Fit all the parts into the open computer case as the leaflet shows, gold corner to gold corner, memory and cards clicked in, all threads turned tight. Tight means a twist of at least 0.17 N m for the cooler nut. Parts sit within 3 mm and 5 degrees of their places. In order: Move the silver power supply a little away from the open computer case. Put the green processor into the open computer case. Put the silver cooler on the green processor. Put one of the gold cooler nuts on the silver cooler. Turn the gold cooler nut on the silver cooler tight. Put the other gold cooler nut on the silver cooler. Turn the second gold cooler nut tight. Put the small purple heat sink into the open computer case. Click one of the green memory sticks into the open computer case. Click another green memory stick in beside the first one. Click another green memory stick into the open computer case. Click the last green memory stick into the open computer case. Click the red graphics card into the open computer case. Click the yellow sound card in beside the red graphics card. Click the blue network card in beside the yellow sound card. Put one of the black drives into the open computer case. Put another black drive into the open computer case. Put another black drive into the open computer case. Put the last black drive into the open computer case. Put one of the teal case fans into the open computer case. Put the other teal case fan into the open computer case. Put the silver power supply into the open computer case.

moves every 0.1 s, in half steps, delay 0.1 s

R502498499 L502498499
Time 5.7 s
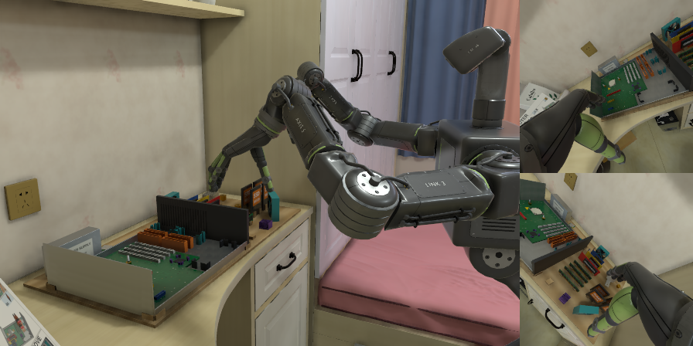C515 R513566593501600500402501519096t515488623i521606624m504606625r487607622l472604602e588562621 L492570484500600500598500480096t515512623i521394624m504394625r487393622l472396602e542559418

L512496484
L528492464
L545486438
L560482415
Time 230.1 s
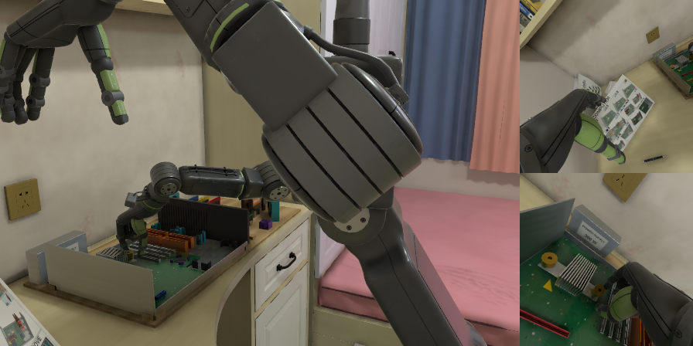C515 R420622517500600500411500545017t515524625i515570625m507544574r490540566l478539559e510583541 L451517374500600500596500472096t515512623i521394624m504394625r487393622l472396602e516518328

R467498448e461486460
R499496445t504502500
R531496470t505506499
R545498518t502502500
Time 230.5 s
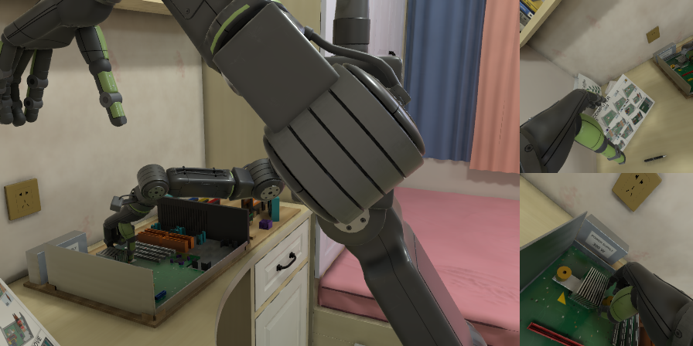C515 R416622508500600500411500545018t514523625i515569625m507544574r490540566l478539559e504581535 L450518373501600500596500472096t515512623i521394624m504394625r487393622l472396602e516518328

R536498556t500501500
R505500557t499499500
R475502530
R459496484
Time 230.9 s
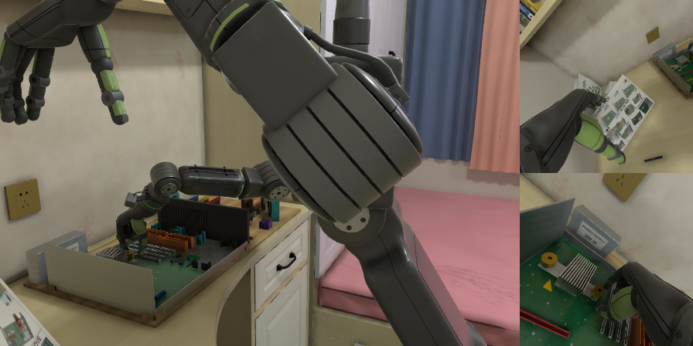C515 R419622517500600500411500545017t515524624i515570625m507544574r490540566l478539559e510583541 L451517374500600500596500472096t515512623i521394624m504394625r487393622l472396602e516518328

R467496448
R499496445t504503500
R530496472t505505500e513510499
R546500519t502502500e532512532
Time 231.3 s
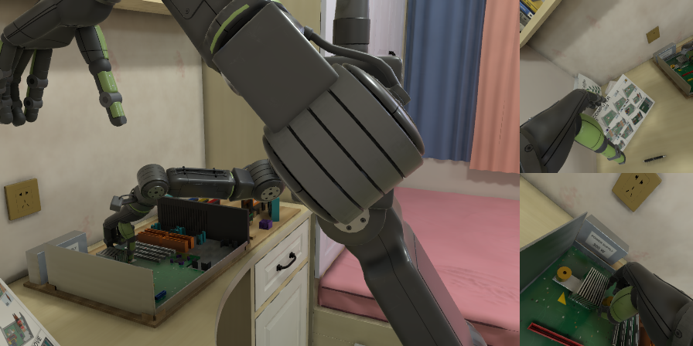C515 R417622508500600500411500545018t515524624i515569625m507544574r490540566l478539559e506582535 L450518373501600500596500472096t515512623i521394624m504394625r487393622l472396602e516518328

R538498557t500501500
R504500554t499500500
R475500530
R459496484
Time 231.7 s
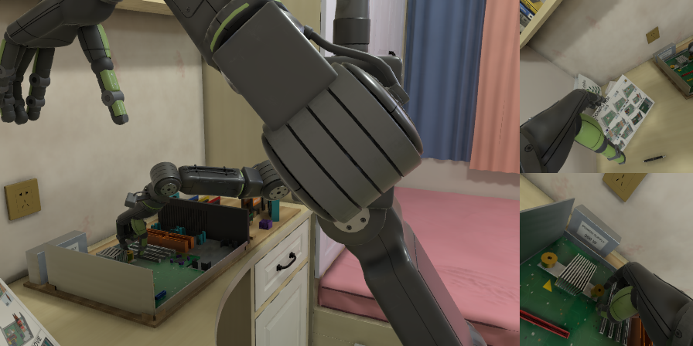C515 R419622517500600500411500545017t515525624i515570625m507544574r490540566l478539559e510583541 L451517374500600500596500472096t515512623i521394624m504394625r487393622l472396602e516518328

R467498448
R499496445t504502500
R530496472t505505500
R545500518t501501500
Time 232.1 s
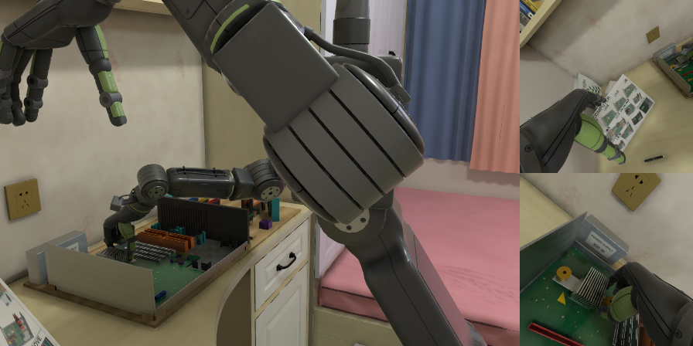C515 R417622508500600500411500545018t515524625i515569625m507544574r490540566l478539559e506582535 L450518373501600500596500472096t515512623i521394624m504394625r487393622l472396602e516518328

R537498554
R504498554e509492533
R474500532
R458496485
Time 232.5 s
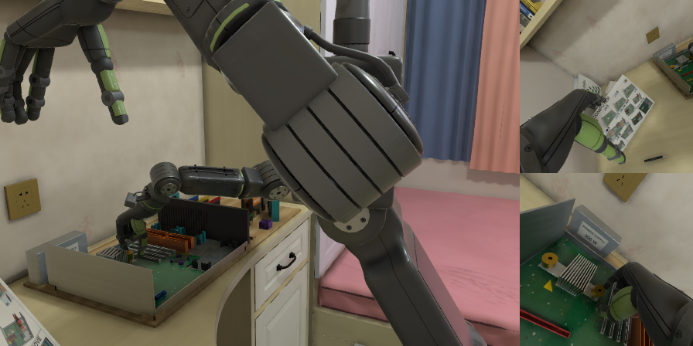C515 R419622517500600500411500545018t515524625i515570625m507544574r490540566l478539559e510583541 L451517374500600500596500472096t515512623i521394624m504394625r487393622l472396602e516518328

R467498446
R499496445
R530496472t504505499
R546500519
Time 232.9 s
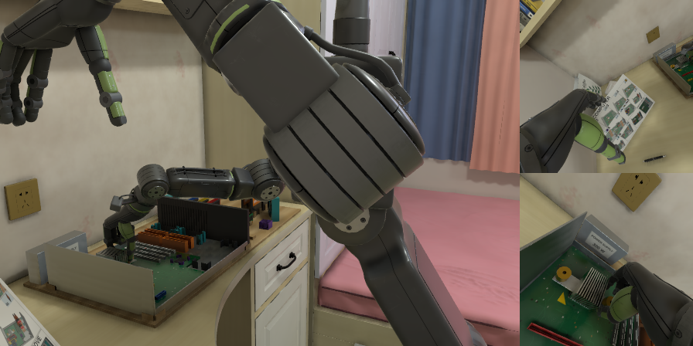C515 R416622508500600500411500545018t515523625i515569625m507544574r490540566l478539559e504581535 L450518373501600500596500472096t515512623i521394624m504394625r487393622l472396602e516518328

R537498554
R503498556
R477502536i499494499
R461498484e462482478
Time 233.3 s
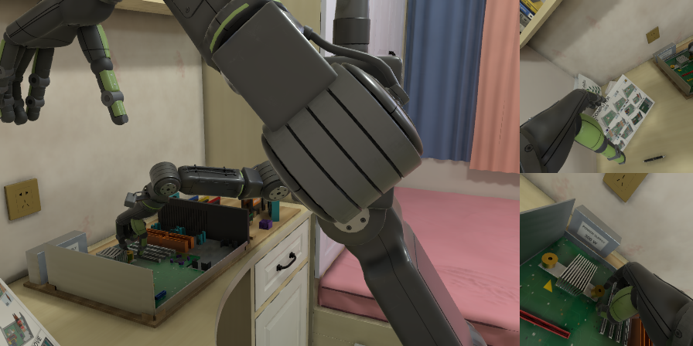C515 R418622517500600500411500545017t515525624i515569625m507544574r490540566l478539559e509582540 L451517374500600500596500472096t515512623i521394624m504394625r487393622l472396602e516518328

R467498446
R498494446t502503500
R530496472t503504500
R545500518t500501500
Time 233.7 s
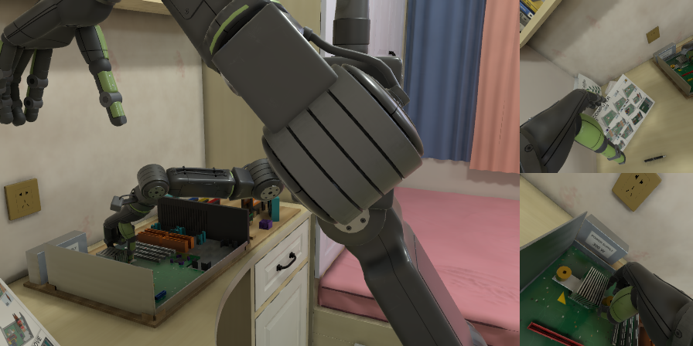C515 R417622508500600500411500545017t515524624i515569625m507544574r490540566l478539559e506582536 L450518373501600500596500472096t515512623i521394624m504394625r487393622l472396602e516518328

R537498554
R505498557i499499500
R476500533i500494499
R459496484i500499500
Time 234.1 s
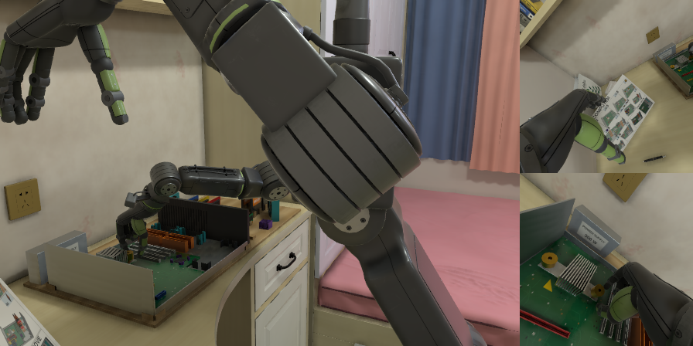C515 R419622517500600500411500545017t515525624i515570625m507544574r490540566l478539559e510583541 L451517374500600500596500472096t515512623i521394624m504394625r487393622l472396602e516518328

R464498449
R491496456t503503500
R516496490499496502500t504505500
R527502514500468500500t501501500e527500547
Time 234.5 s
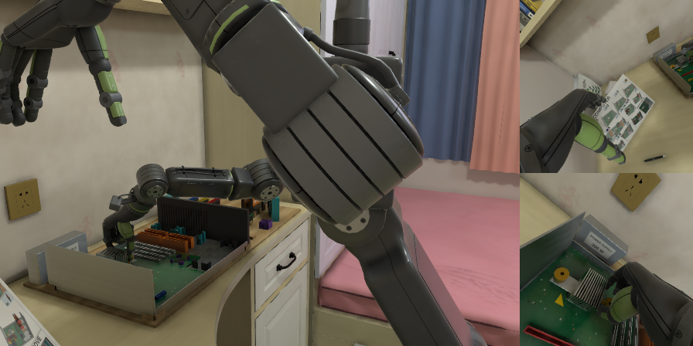C515 R415622510500600500410500544018t515524624i515570625m507544574r490540566l478539559e505582536 L450518373501600501596500472096t515512623i521394624m504394625r487393622l472396602e516518328

R520500524500438500500e527486571
R511498518498426499500
R504496506497430501500
R500496500499458502500
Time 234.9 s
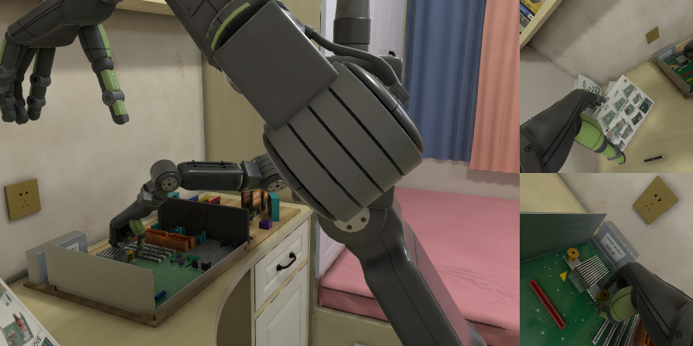C515 R418622513501600500400501501018t515524624i515570625m507544574r490540566l478539559e509579547 L451518374500600500596500472096t515512623i521394624m504394625r487393622l472396602e516518328

R500498500500486500500
hold
hold
hold
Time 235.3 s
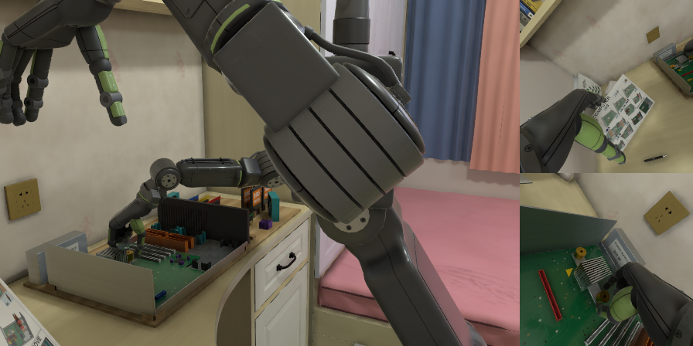C515 R418622513501600500401501489018t515524624i515570625m507544574r490540566l478539559e510577550 L450518373500600500596500472096t515512623i521394624m504394625r487393622l472396602e516518328

hold
R504498502
R504500502
hold
hold
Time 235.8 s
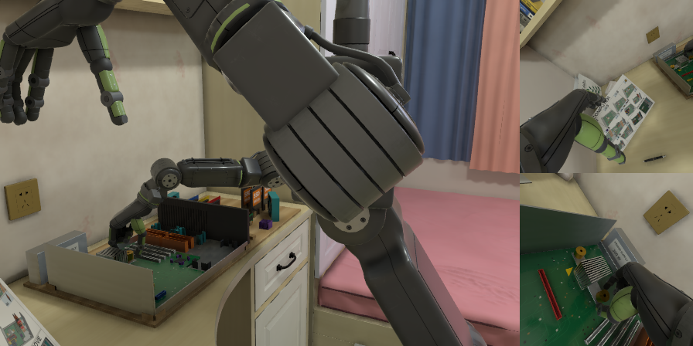C515 R418622513501600500401501489018t515524624i515570625m507544574r490540566l478539559e510577551 L450518374500600500596500472096t515512623i521394624m504394625r487393622l472396602e516518328

hold
Rt500505500i500495500
hold
Ri500494500
Rt499504500i500494500
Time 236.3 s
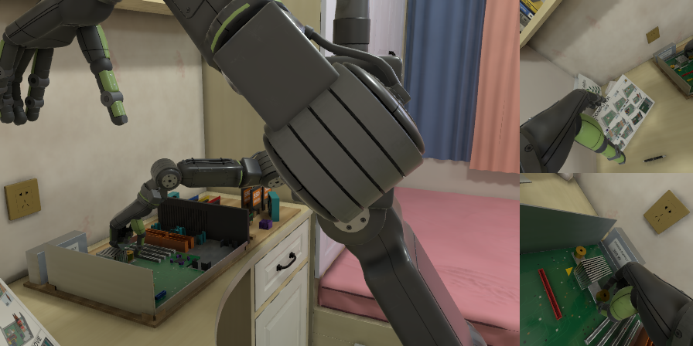C515 R418622513501600500401501489011t515529624i515565626m507544574r490540566l478539559e510577551 L450518373500600500596500472096t515512623i521394624m504394625r487393622l472396602e516518328

Rt500504500i500499500
Rt500506499i501492498
Rt502521492i504477491m500500498r500501498l501501498
Rt504534484i507464482m500500497r500500497
R504496502499510502500t505538480i508461478m500500497r500500497l501501497
R504494502499530502500i508461478m500500497r500500497
R502494501500546500500m500500497r500500497l500500498
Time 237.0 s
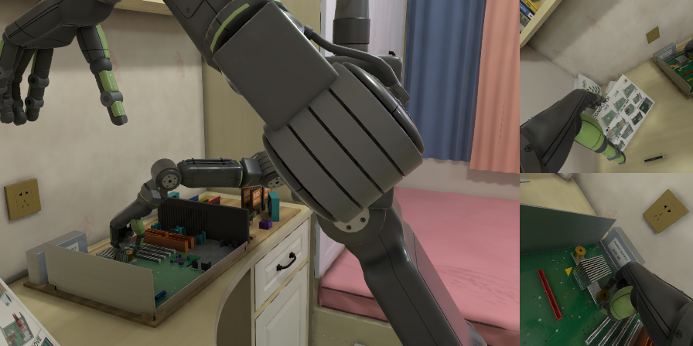C515 R418622513500600500400500492007t516532624i515563625m507544571r490540564l479540557e510578550 L450518374500600500596500472096t515512623i521394624m504394625r487393622l472396602e516518328

R502494501500552500500m500500497r500500497l500500498
R502494501500554500500m500500497r500500497l500500498
R503494503500556500500
R503494503500556500500t512537481m500500497r500501497l500501498
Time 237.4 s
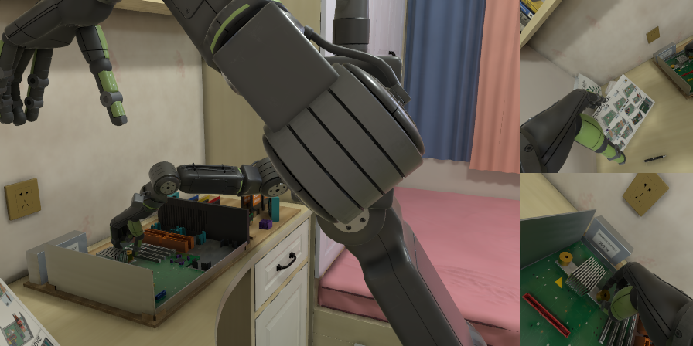C515 R418622513500600499406500534006t510532623i517563625m507544567r490540560l479540554e509583540 L450518373500600500596500472096t515512623i521394624m504394625r487393622l472396602e516518328

R503494503502554501500e476500456
R504494502503554499500m500500497l500501498
R504494502501552498500
R505494502500540500500t515537481m500501498r500501499l500501499
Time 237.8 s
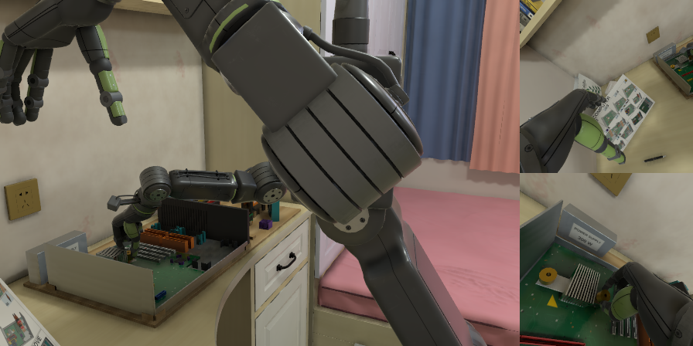C515 R418622513499600499428500569006t509533623i517562625m507544564r490541557l478541552e504583530 L450518373500600500596500472096t515512623i521394624m504394625r487393622l472396602e516518328

R505494502500520500500
R505494502501506498500
Rt518537481i506462479r499501499
hold
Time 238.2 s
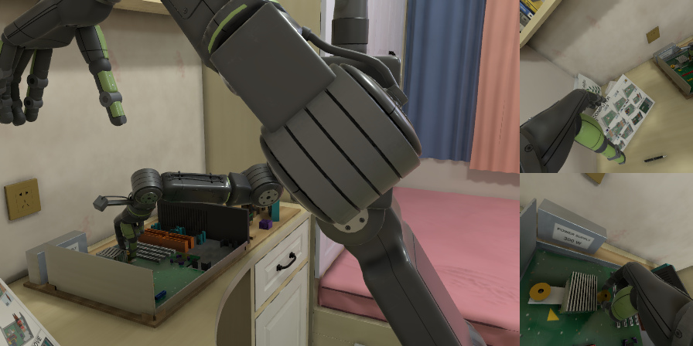C515 R418622513499600500438500578006t508533623i518562625m507545563r490542557l478542551e503582527 L450518373500600500596500472096t515512623i521394624m504394625r487393622l472396602e516518328

Rt510520493i502479492
Rt499500500i501500500r501499500
Rt499498500i500502500
Rt499496500i499504500
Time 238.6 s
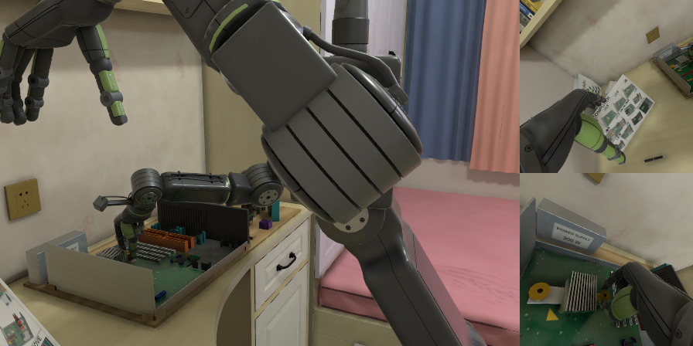C515 R418622513499600500438500578008t508531623i519564626m507545563r490542556l478542551e503582527 L450518374500600500596500472096t515512623i521394624m504394625r487393622l472396602e516518328

Rt501491500i498507500m500499503r500499502l500499501
Rt504492501i498508500m500499507r500499504l501498505
Rt505495501i497505500m500498507l500499503
Rt505499501i499500500m500499507r499500506l501497504
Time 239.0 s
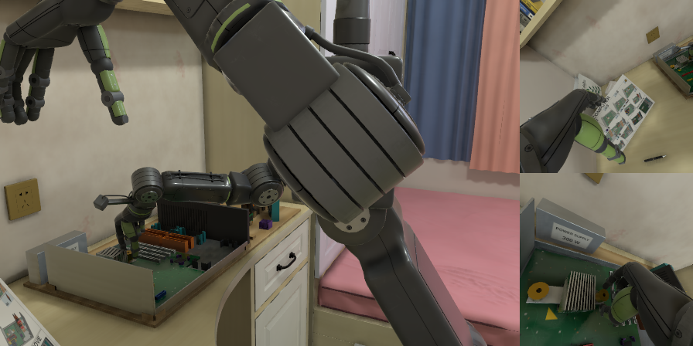C515 R418622513499600500438500578018t509524623i517571626m507544566r491541558l478541553e503582527 L450518374500600500596500472096t515512623i521394624m504394625r487393622l472396602e516518328

R502498501500478500500i499498500l501498503
R501498503500440500500t502500500m499500503r500500504
R503500503500416500500r500500502l500500502e533498578
R505500502498408499500m500501501r500500502
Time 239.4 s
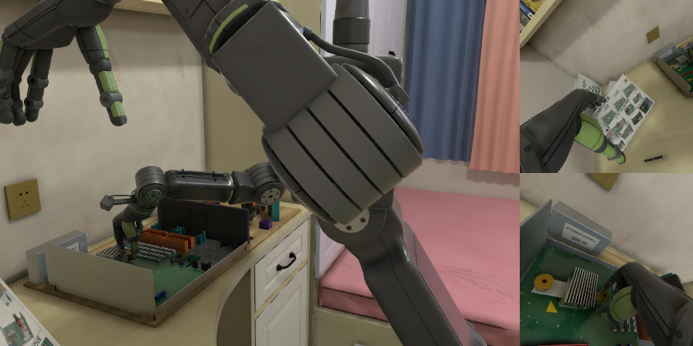C515 R418622513500600500423500564019t514523624i515571626m507543573r490540564l479538557e505583533 L450518373500600500596500472096t515512623i521394624m504394625r487393622l472396602e516518328

R504498502497406501500l500500501
R502496501499406502500l500501501
R502496501499428502500m500500501
R501496503497466501500
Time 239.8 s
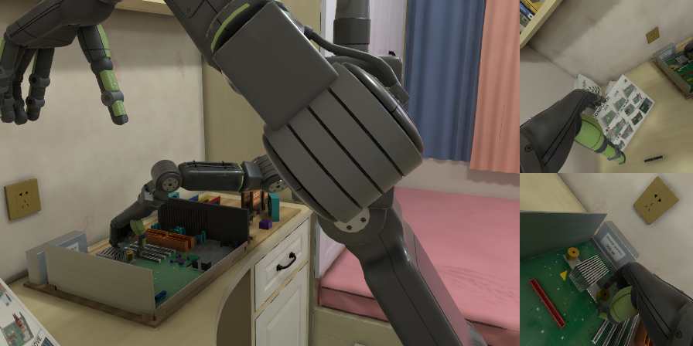C515 R418622513500600500400500492020t515523624i515571626m507544574r490540566l479539559e510577551 L450518374500600500596500472096t515512623i521394624m504394625r487393622l472396602e516518328

hold
hold
hold
R502498501t501505500i500494500
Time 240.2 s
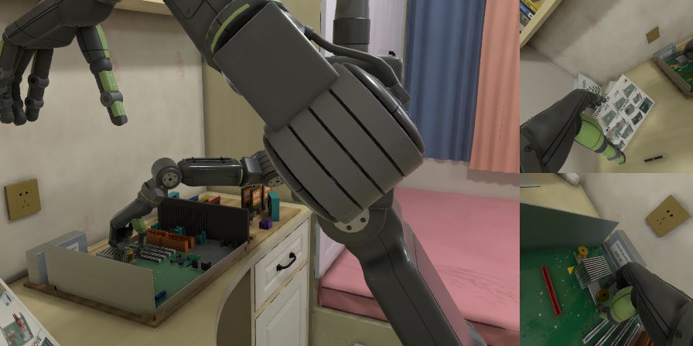C515 R418622513500600499401500484020t515523624i515571626m506543574r490540566l478539559e510577552 L450518373500600500596500472096t515512623i521394624m504394625r487393622l472396602e516518328

hold
Rt500504500i500493499
Rt500504500i500493499
Ri500498499
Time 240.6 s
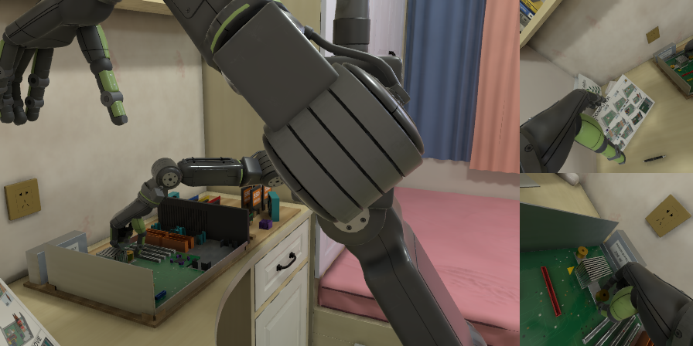C515 R418622513500600499401500484012t515528624i515565626m506543574r490540566l478539559e510577552 L450518373500600500596500472096t515512623i521394624m504394625r487393622l472396602e516518328

Rt500504500i500499500
Rt500505499i501493498
Rt502520493i504477492m500500497r500500498l501500498
Rt504534485i507464483r500500497
Rt505537481i508461478m500500497l501500497
R502496501500508500500t505537481i508461478m500500497r500500497
R502496501500526500500i508461479m500500497r500500497l500500498
